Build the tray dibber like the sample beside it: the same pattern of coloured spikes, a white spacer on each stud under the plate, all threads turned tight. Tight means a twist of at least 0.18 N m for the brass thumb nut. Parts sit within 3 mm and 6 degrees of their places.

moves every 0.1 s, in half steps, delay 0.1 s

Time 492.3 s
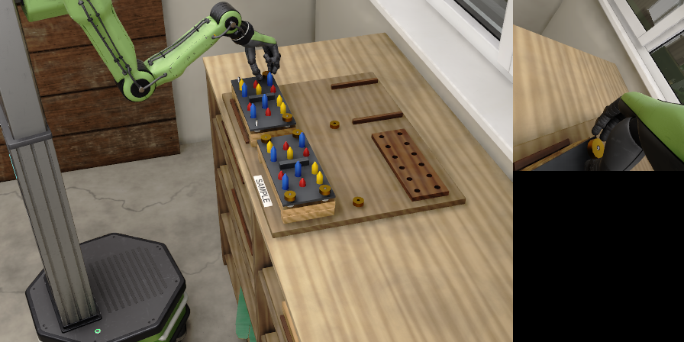C538 R499745683522596481566500575035t515522624i524572626m507571625r490540566e414725642

hold
R502500499506512506500
R504498499512522513500
R504498499515528514500
R503500497515530514500
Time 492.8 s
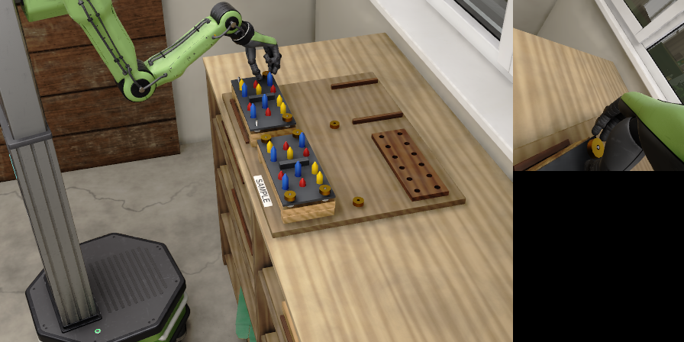C538 R499745683513598485576499565035t515522624i524572626m507571625r490540566e416725641

R501500498516530512500
R501498498516530512500
R501498498516530510500
R502500499515526508500
R490502516510508505500
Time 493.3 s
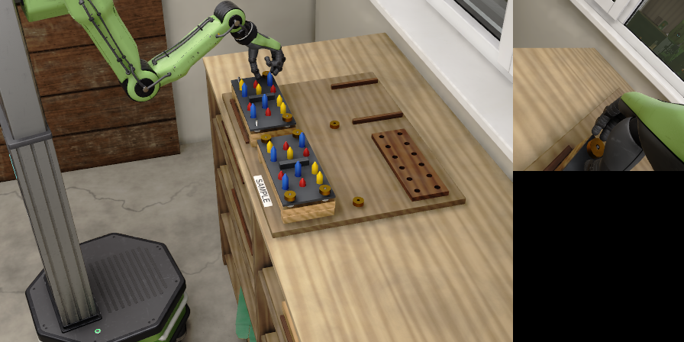C538 R499745683501600499590500543035t515522624i524572626m507571625r490540566e418725640

R480500529502492501500
R477498513500492500500
R484500488500502500500
R499500469500510500500
R512500463500514500500
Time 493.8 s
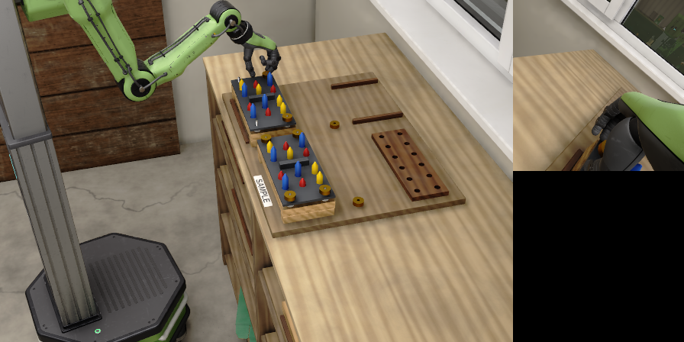C538 R495745684500600500590500544037t515522624i524572626m507574626r490540566e415725640

R514502458500516500500m498495499
R514502462500516500500
R515500489500506500500i499495499
R515500521498494501500i499494499
R498500549498482501500i500496499m501501500
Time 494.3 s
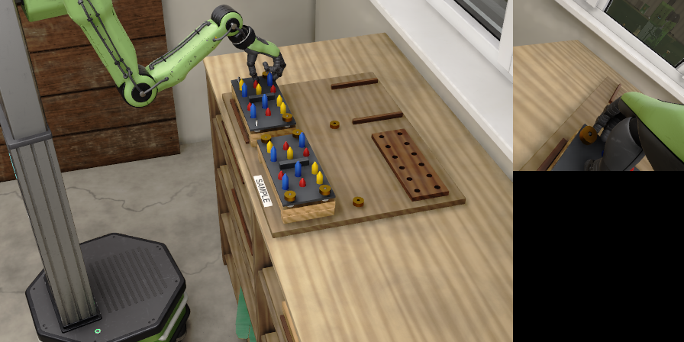C538 R499745679500600500593500537035t515522624i523572625m506571625r490540566e418725637

R479500555500478500500i500499500
R473500527i500501500
R478500490500500500500
R496500468500510500500
R512500463500514500500
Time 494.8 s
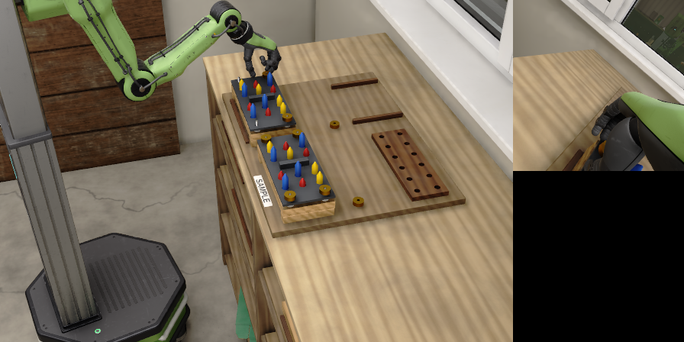C538 R495745683500600500590500543038t515522624i523572625m508577626r490540566e415725640

R517502459500516500500m498494499
R514500462500516500500m499493499
R515500487500506500500i499496500
R515500521500494500500i499494500m500500499
R498498549500482500500i500496500m500501500
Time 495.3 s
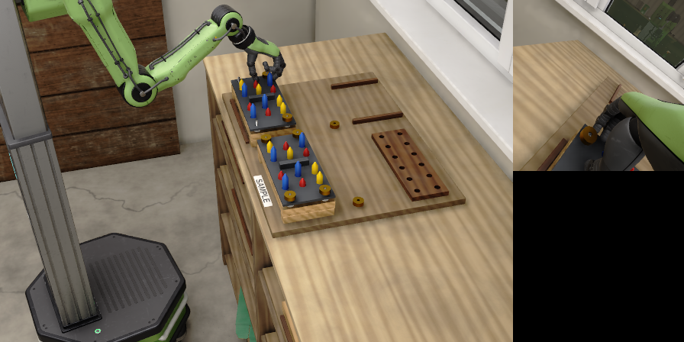C538 R499745678500600500593500536035t515522624i524573625m506570625r490540566e418725637

R479500555498478501500i500499500
R472500525i500501500
R480500489500500500500
R496500468502510499500
R512500463500516500500
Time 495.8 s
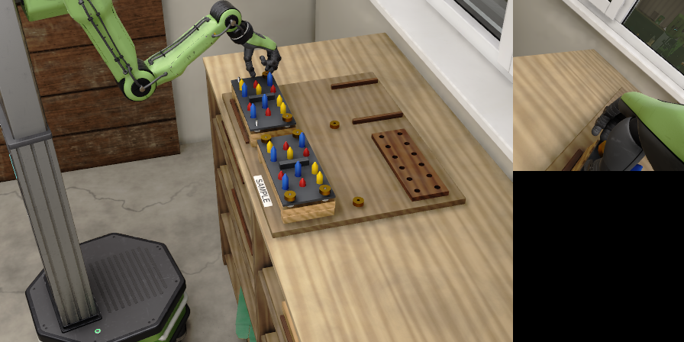C538 R495745684500600500589500545037t515522624i524572626m507575626r490540566e415725640

R515502460501518502500
R513500460500516500500m499493499
R515500487500506500500i499496499m500498499
R515500521500494500500i499494499
R498498549500482500500m500501500
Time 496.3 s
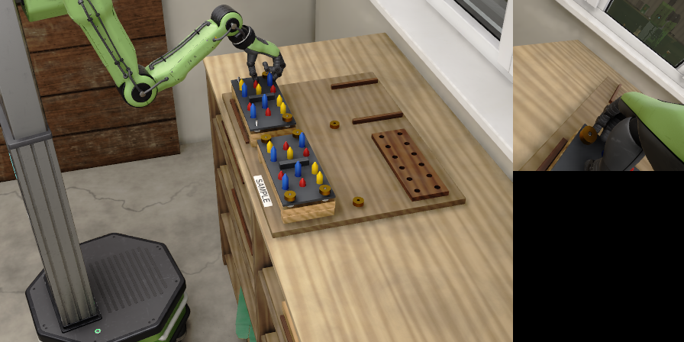C538 R499745679500600500593500537035t515522624i524572625m506571625r490540566e418725637

R479500555500478500500i500499500
R474500525i500501500
R480500489500500500500
R496500468500510500500
R512500463500514500500
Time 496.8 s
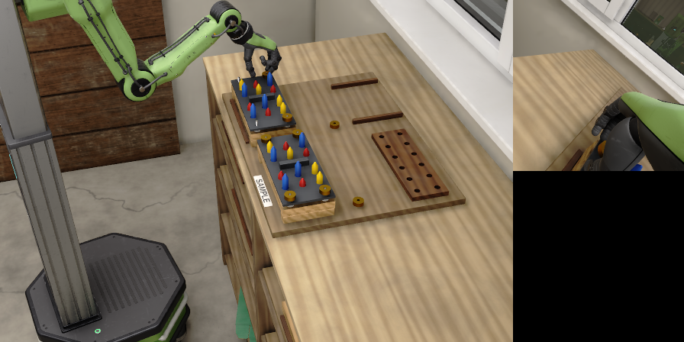C538 R495745683500600500590500543038t515522624i523572625m507577626r490540566e415725640

R515500460500516500500m499494499
R514500462500516500500m500494499
R515500487500506500500i499496500m500498500
R515500516500496500500i499494500m500501500
R513498523500494500500i500497500m500501500
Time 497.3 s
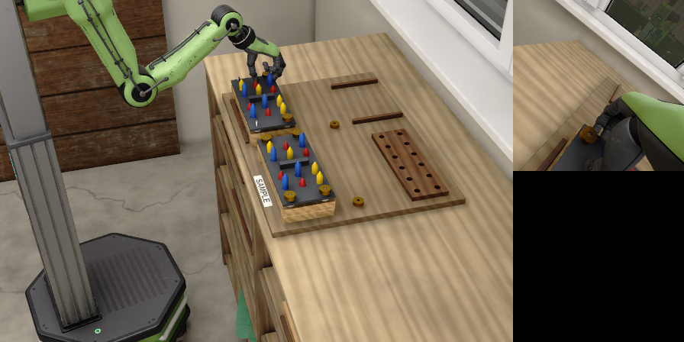C538 R499745679500600500593499537035t515522624i523572626m506571625r490540566e418725637

R506500513i500499500
Ri500501500
hold
hold
hold
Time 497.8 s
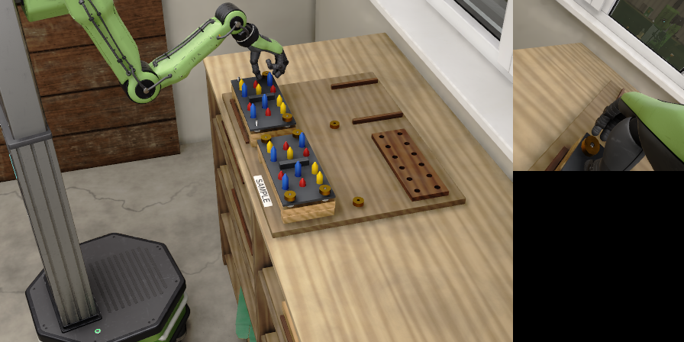C538 R500745680500600500593500538035t515522624i523571626m506572625r490540566e418725638

R498500507496492499500
R497500509493484496500
R495500512493482496500
R493500511491480497500
R494498508488476493500
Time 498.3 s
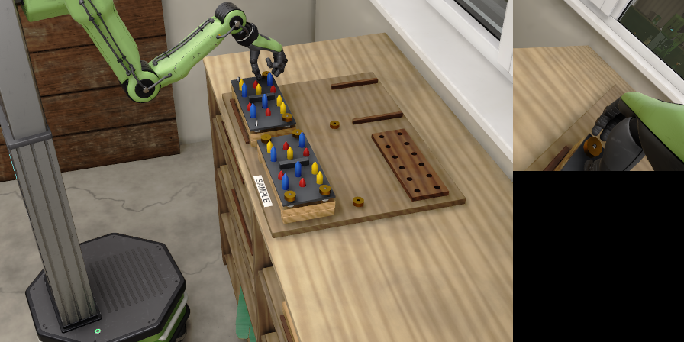C538 R499745682503600494587500549035t515522624i523572626m506572625r490540566e418724640

R497500505486472490500
R497502503484472488500
R497500503484472488500
R497500503485472486500
R494500502487474485500
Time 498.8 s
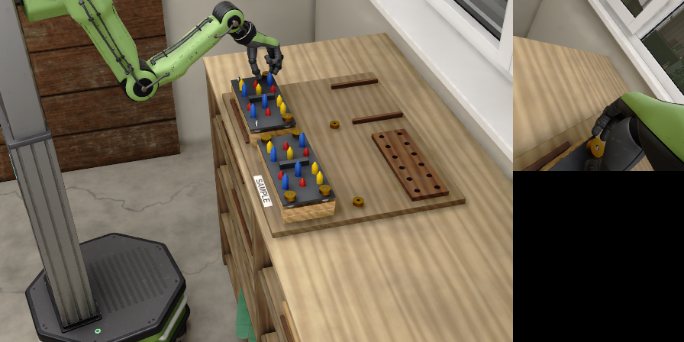C538 R499745683517597483571500570035t515522624i523572626m506572625r490540566e416725642

R496500501491484492500
hold
hold
hold
Rt500505500i500494500m500495500
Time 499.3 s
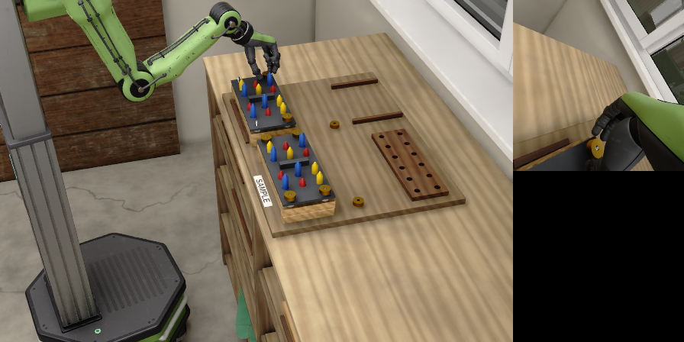C538 R499745683522596480566500575035t515522624i523572626m506572625r490540566e414725642

hold
Rt500505500i500494500m500495500
Rt500504500i500494500m500495500
Rt500504500i500494500m500495500
Rt500504500i500494500m500495500
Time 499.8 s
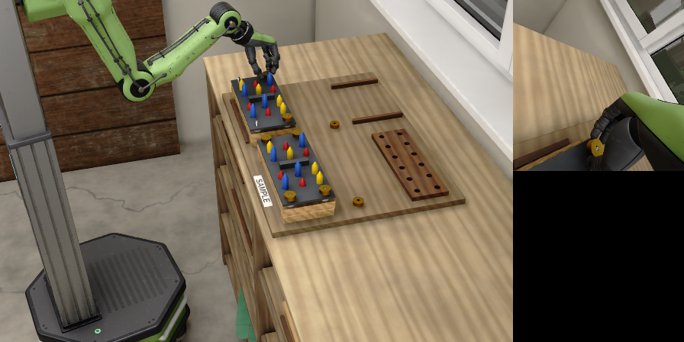C538 R499745683522596481566500575022t515527624i523564626m506565625r490540566e414725642

Rt500501500i500498500m500499500
Rt501511497i499494498m500495498r500500499
Rt502521493i498489496m499491496r500500497
Rt503529489i498485494m499487494
R500500500503506503500t503527489r500500497
R502500499509516508500t503528489i497485494m500486493r500500497
